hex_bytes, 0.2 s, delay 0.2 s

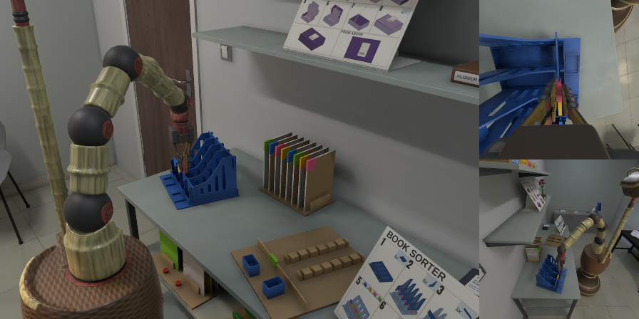R -238 792 1563, -1 100 1, -92 0 -39, 9. Base. Camera 917, 0 44 90, 100 1 0

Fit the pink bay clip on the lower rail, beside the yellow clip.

80B80784B80580D800FFC800800800
